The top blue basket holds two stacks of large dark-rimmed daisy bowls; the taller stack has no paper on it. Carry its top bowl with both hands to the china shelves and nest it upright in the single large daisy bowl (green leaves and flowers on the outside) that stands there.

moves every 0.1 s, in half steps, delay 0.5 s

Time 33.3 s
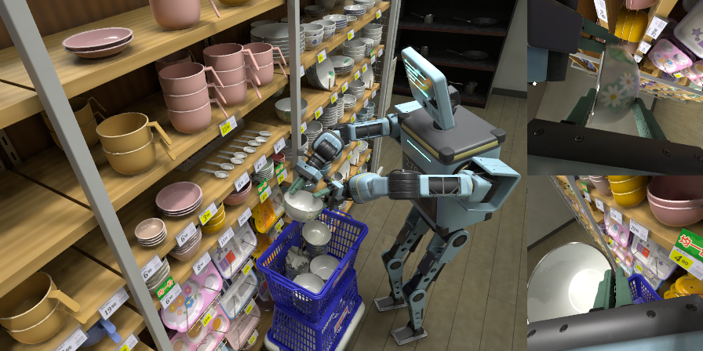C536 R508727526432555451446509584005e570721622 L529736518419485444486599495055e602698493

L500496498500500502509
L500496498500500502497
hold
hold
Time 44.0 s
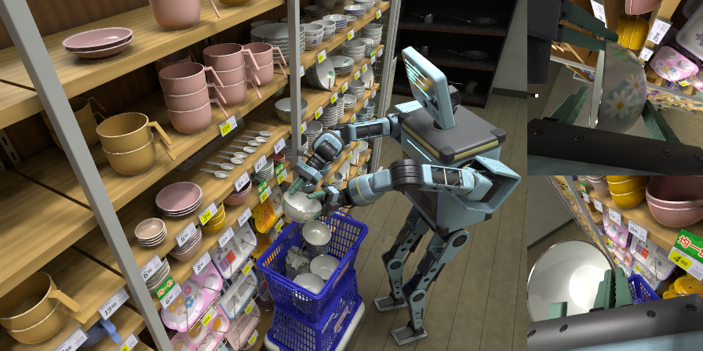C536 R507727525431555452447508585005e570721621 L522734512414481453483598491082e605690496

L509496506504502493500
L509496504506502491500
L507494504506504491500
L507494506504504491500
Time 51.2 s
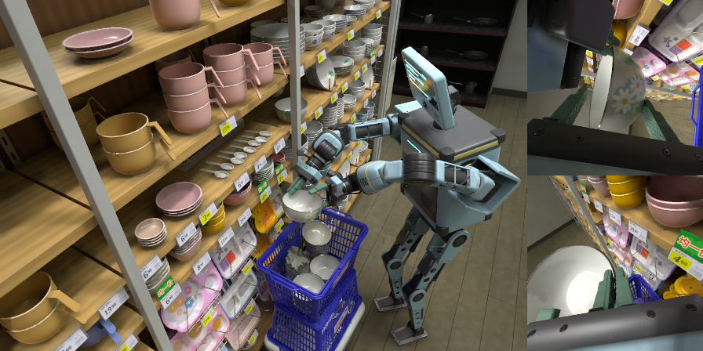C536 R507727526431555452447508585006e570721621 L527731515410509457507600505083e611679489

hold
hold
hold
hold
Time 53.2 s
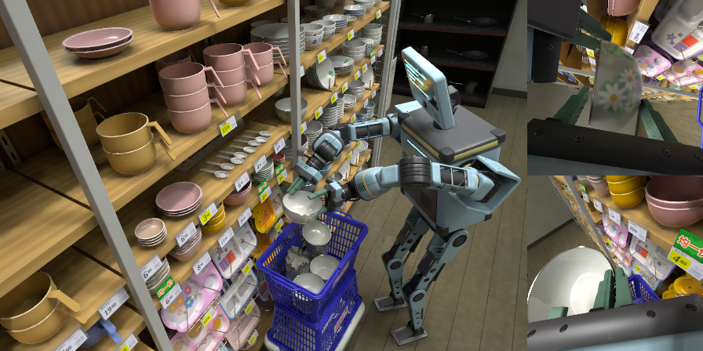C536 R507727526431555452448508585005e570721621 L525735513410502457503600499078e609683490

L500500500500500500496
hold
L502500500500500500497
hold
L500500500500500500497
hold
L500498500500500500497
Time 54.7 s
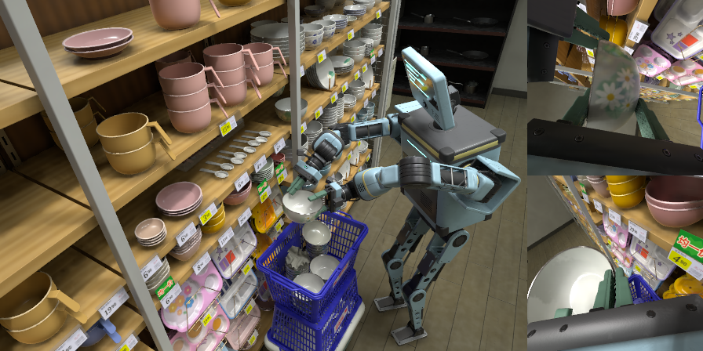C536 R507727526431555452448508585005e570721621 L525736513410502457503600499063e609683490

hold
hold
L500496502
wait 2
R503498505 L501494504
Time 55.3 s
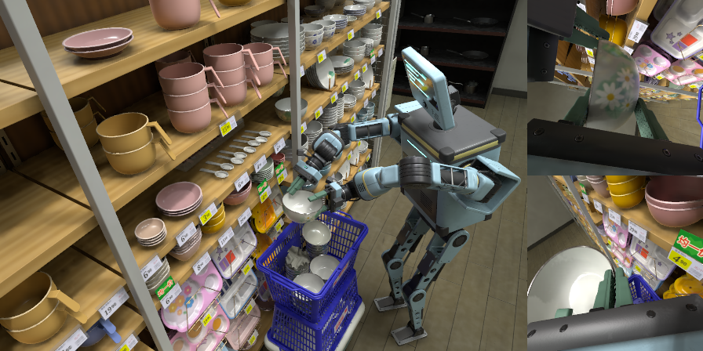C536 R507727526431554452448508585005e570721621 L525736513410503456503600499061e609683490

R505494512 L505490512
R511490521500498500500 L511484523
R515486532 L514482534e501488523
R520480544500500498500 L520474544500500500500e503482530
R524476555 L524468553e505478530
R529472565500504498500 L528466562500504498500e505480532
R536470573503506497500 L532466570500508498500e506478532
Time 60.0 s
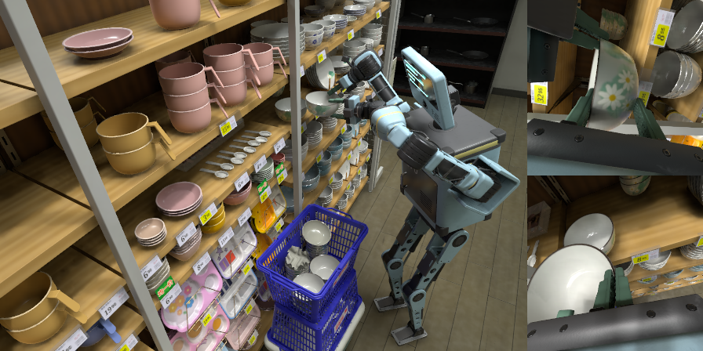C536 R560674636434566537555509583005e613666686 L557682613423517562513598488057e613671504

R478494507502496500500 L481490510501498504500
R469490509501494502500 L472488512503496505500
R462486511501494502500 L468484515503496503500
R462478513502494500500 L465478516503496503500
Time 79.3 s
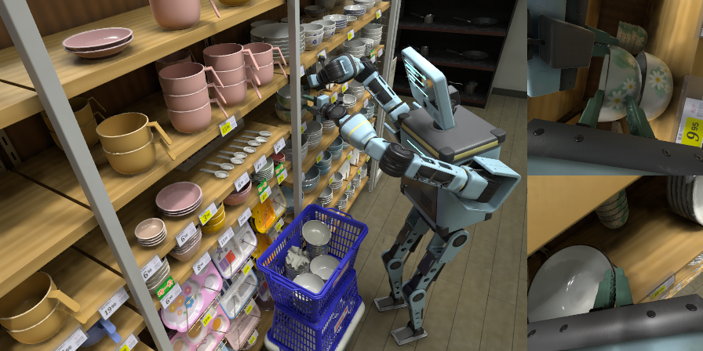C536 R534673652451559564584512554005e604665676 L529679627437500578499600499036e603690520

R500516490493528504500e498480465 L531500458
R500516490493524504500e495488470 L530504460
R502512492495518505500e498492481 L529500466
R501512496497510503500e497498489 L523506473
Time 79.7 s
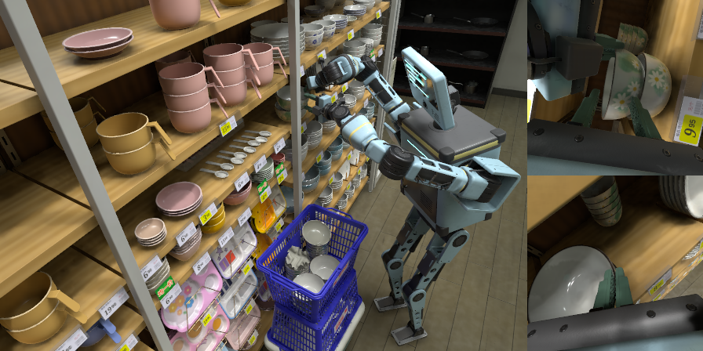C536 R535675650457561567588512546005e604662673 L531678625437500578498600499048e602691517

R500504498e499498496 L517502480
R500504498500502502500 L512506486
R500500498499502504500
R500500500
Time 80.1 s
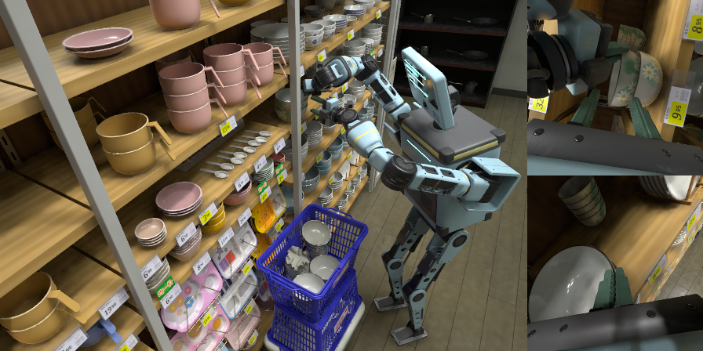C536 R535679648470564571595515527005e604659666 L538678616437500578498600499048e602694505

hold
L500500500
L500500498
hold
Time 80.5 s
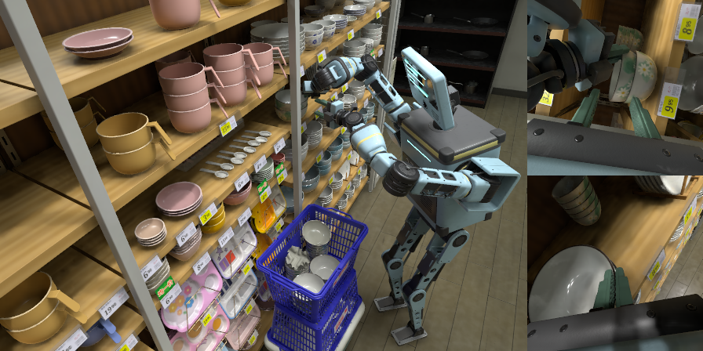C536 R535681648472564571596516523005e603658664 L541679612437500578498600499048e602696499

L500502498
L500502498
hold
hold
hold
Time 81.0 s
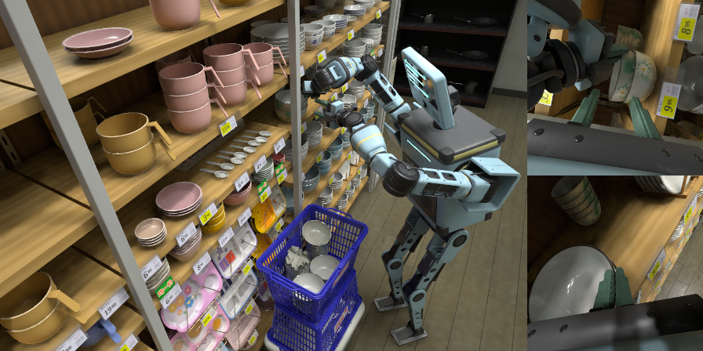C536 R535681648472564571596517523005e603658664 L541679612437500578498600499048e602696499

R500500498
R500502498500502502500
R500504498
R500504498500504502500
R500504498
R500504498
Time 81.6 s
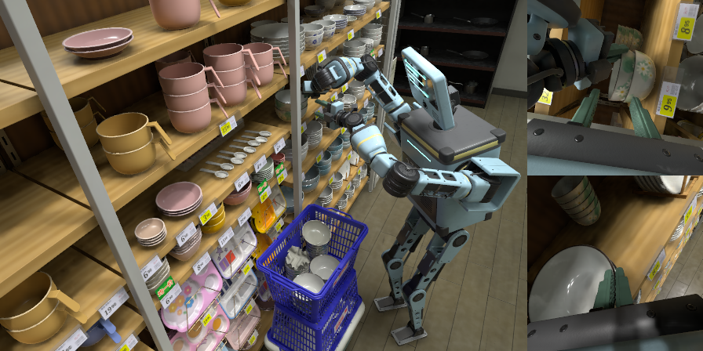C536 R535681648472564571596517523005e603658664 L541679612437500578498600499048e602696499

R500504498
R500506498
R500504498
R500504498
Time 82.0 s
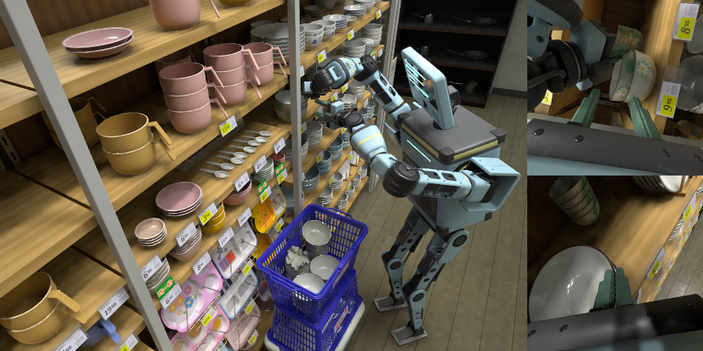C536 R535682648473564572596517521005e602659664 L541679612437500578498600499048e602696499

R500498498
hold
hold
hold
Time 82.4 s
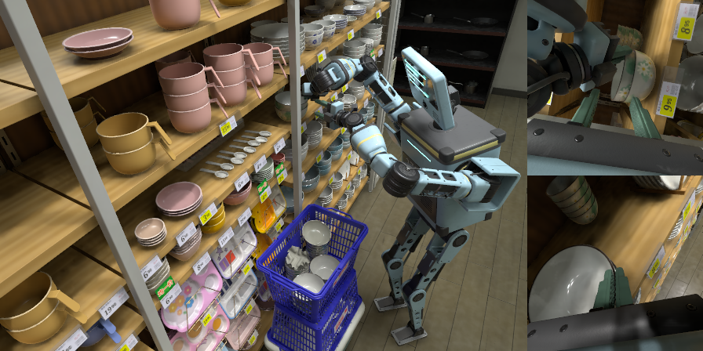C536 R535683648473564572596517521005e602659664 L541679612437500578498600499048e602696499

hold
hold
hold
R502498500499500498500
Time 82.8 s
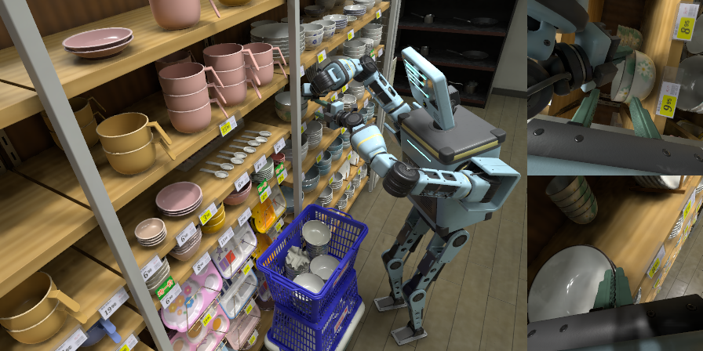C536 R535684648473564572596517521005e602659664 L541679612437500578498600499048e602696499

hold
R500500500499500498500e503496497
R500500498499498496500e503494495
R500500498499498496500e499498496
R502500499499500496500e499500498
R502502499499500498500e502498499
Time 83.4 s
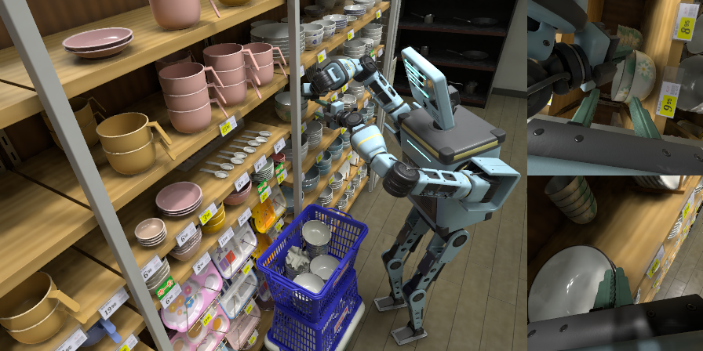C536 R535683648474565571597516520005e602659664 L541679612437500578498600499048e602696499

R500500498500498502500e500500502
Re499502504
hold
R500498498500500500500
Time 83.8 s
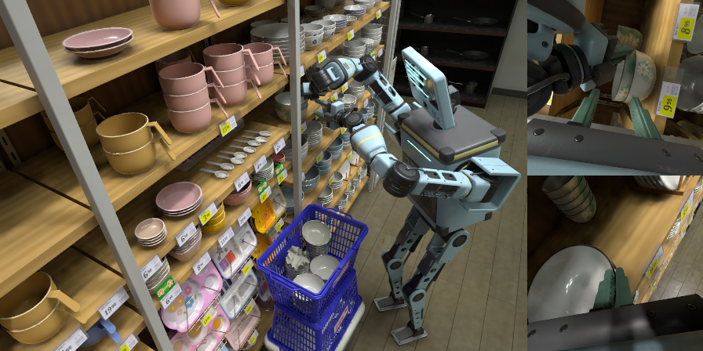C536 R535683648476566571597514520005e602659663 L541679612437500578498600499048e602696499

hold
hold
R502502500500500498529
hold
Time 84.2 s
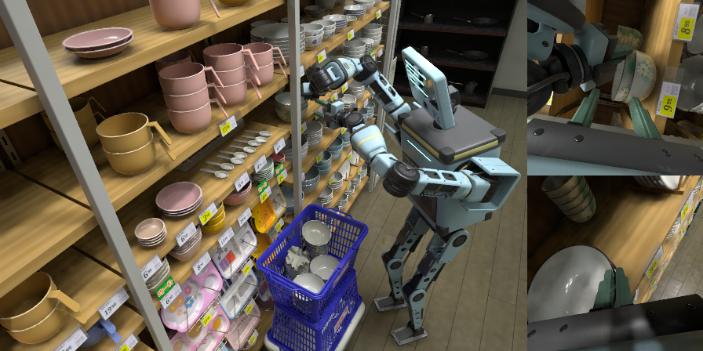C536 R535684648476567570597514520005e602659664 L541679612437500578498600499048e602696499

R500502498
hold
hold
hold
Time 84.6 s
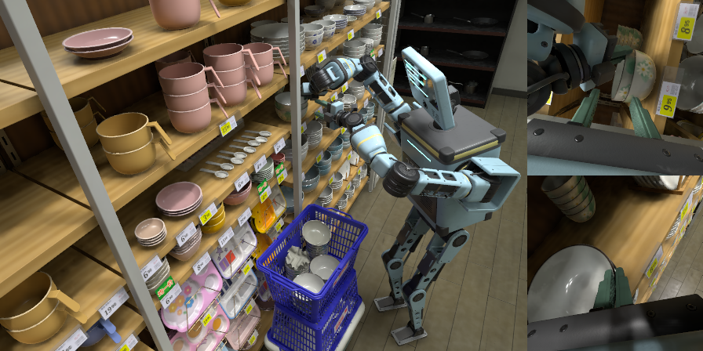C536 R535684648476567571597514520005e602659663 L541679612437500578498600499048e602696499

R498498500 L500500498
R497494495 L501500494
R497490487 L501500488
R495486478501498502500 L501500480
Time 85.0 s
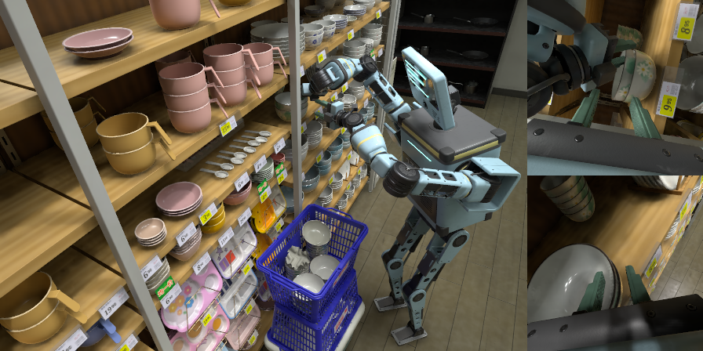C536 R535684648477567571597513520034e602659663 L541679612437500578498600499048e602696499

R495482470503498505500e501486469 L503498472
R500476459503500505500e504482460 L503498462
R511474455501496504500e510480467 L504498458
R523478456500488502500 L504500460
R531486464500478502500 L502500466
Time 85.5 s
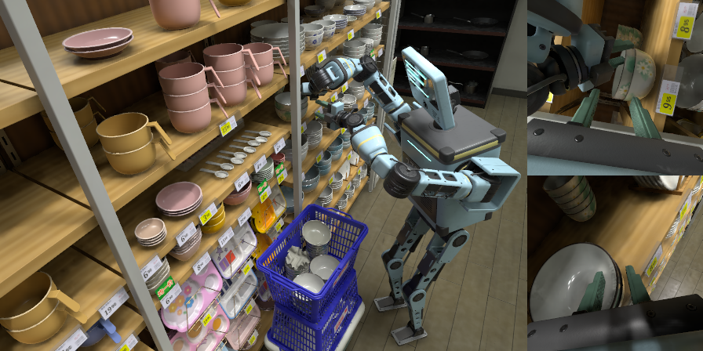C536 R534682646476567571597513520034e601658662 L541679610437500578498600499048e602696497

R533494473500468500500 L500500473
R537498476500464500500 L503500480
R547502475500464500500 L501500486
R554504474498470500500 L500500492
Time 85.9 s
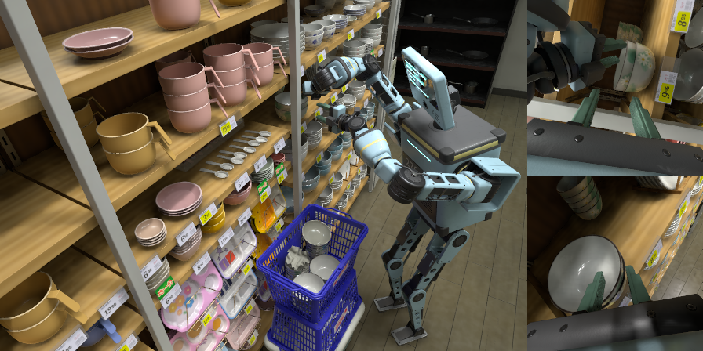C536 R535677637472565571596516523034e602655655 L542679602437500578498600499048e604696491

R555506478498480500500
R545506486500490500500
R529504491500496498500
R516502494
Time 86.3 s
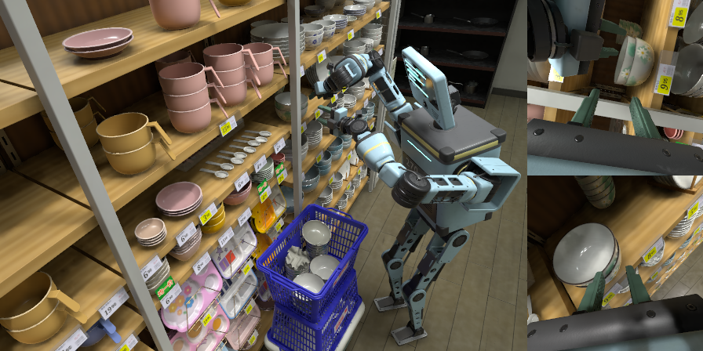C536 R543676631456564563588516545034e608652660 L543679596437500578498600499048e606696485

R507502498
hold
hold
R500500500
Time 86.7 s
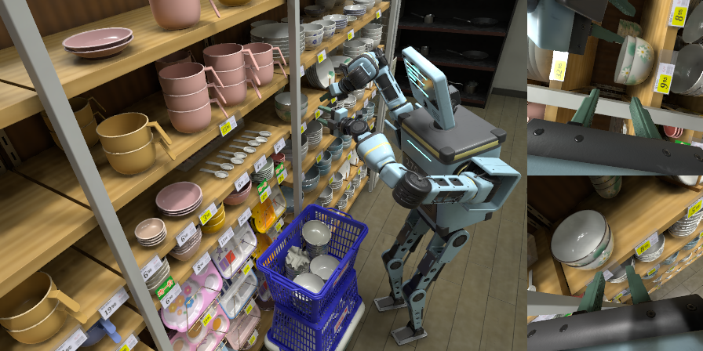C536 R554677627448564556581517557034e613652666 L543679596437500578498600499048e606696484

hold
hold
L500500502
hold
hold
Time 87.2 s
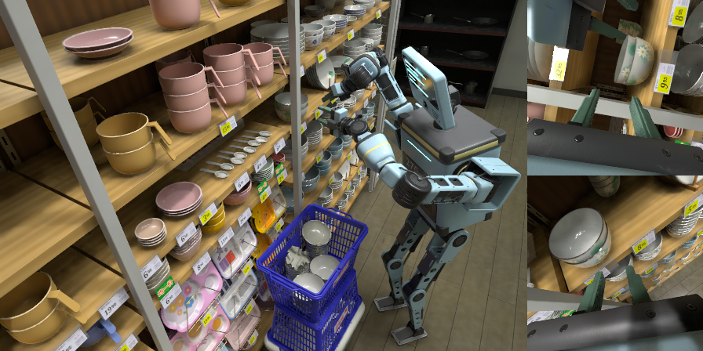C536 R555678626448565556581516556034e614652666 L543679596437500578498600499048e606696484

hold
hold
hold
hold
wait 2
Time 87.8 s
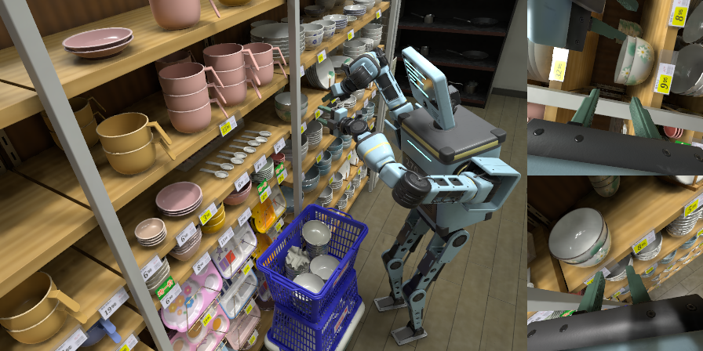C536 R555678626448565556581516556034e614652666 L543679596437500578498600499048e606696484

hold
hold
hold
hold
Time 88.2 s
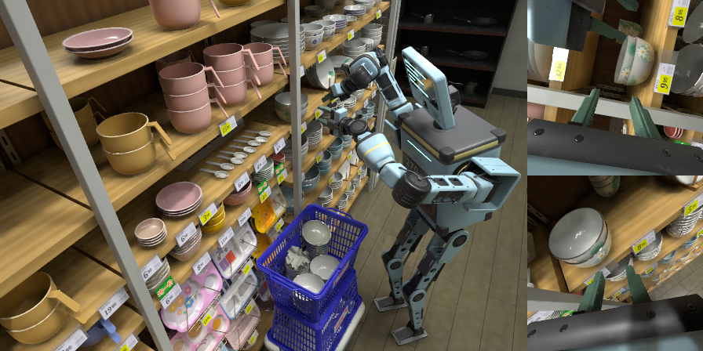C536 R555678626448565556581516556034e614652666 L543679596437500578498600499048e606696484

hold
hold
hold
hold
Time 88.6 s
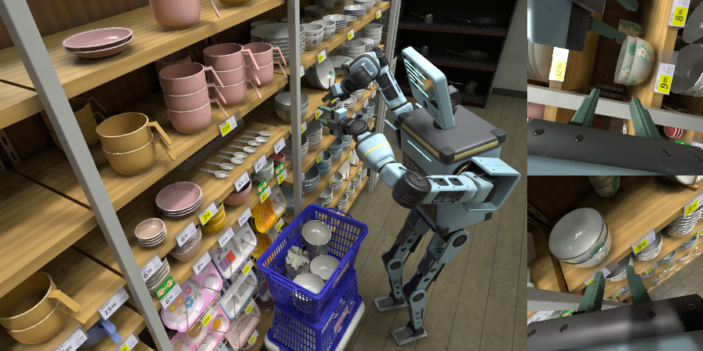C536 R555678626448565556581516556034e614652666 L543679596437500578498600499048e606696484

done
